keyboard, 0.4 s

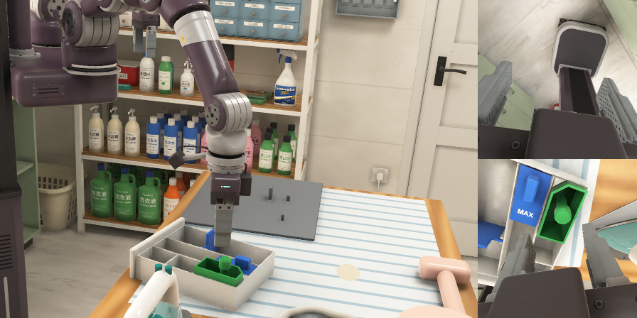R -2 464 962, 0 100 0, 4 0 -100, 53. L -280 279 1840, 0 100 0, 50 0 -87, 94. Base. Camera 601, 2 32 95, 100 -6 0

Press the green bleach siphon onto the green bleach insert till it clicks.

R> a41 r63 w47 z34
